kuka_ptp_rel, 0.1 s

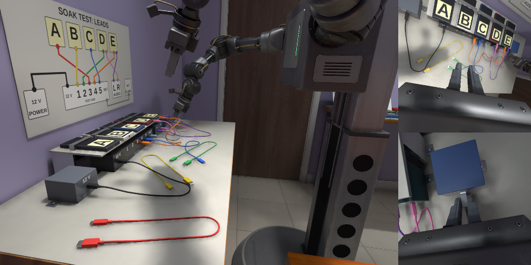R joints 89 30 -121 92 -43 -27 -32, 638 -249 37, 49 0 -87, -1 -100 0, 13. L joints 112 51 -93 129 -71 0 -6, 500 235 305, 40 -28 -87, 0 -95 31, 14. Torso joints 732. Base. Camera 314 873 321, 15 -95 -29, -99 -16 2

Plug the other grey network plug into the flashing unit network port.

R: PTP_REL {A1 -0.04, A2 -0.12, A3 0.05, A4 -0.59, A5 0.12, A6 0.37, A7 -0.33}
R: GRIP(0.0)
